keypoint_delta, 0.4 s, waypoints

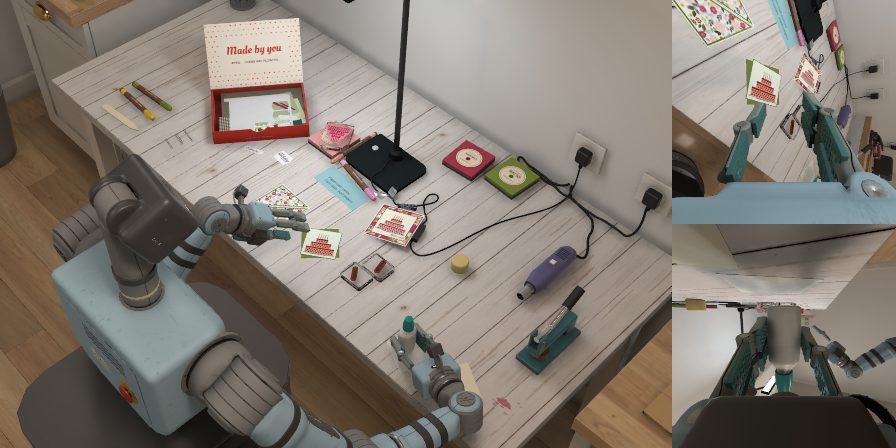R 144 1469 992, -39 28 87, -91 1 -41, 38. L -100 1410 1245, 66 63 41, 69 -73 1, 46. Camera 1527, 0 75 67, 100 0 0

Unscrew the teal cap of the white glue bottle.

R483476589463505486484511478 L578432507495545429473527463
